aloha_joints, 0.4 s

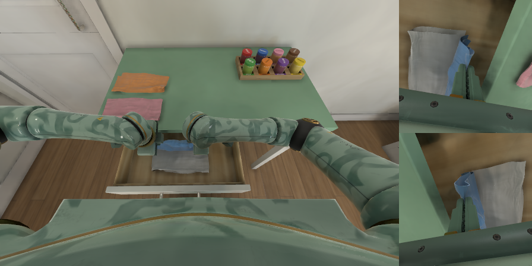R joints 61 14 -83 117 85 -132 50, 378 -5 803, 29 0 -96, -96 0 -29, 2. L joints 78 47 -101 135 75 -101 36, 376 168 802, 28 1 -96, 96 2 28, 2. Torso joints 270. Base. Head 0 62. Camera 159 0 1285, 47 0 -88, 0 -100 0
[1.364, 0.815, -1.760, 2.356, 1.302, -1.766, 0.631, 0.02, 1.071, 0.247, -1.457, 2.047, 1.482, -2.296, 0.881, 0.02, 0.270, 0.000, 0.000, 0.000, -0.001, 1.081]

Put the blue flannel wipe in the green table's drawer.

[1.291, 0.806, -1.801, 2.360, 1.243, -1.756, 0.660, 0.01, 1.007, 0.251, -1.504, 2.056, 1.431, -2.262, 0.893, 0.00, 0.270, 0.000, 0.000, 0.000, 0.000, 1.080]
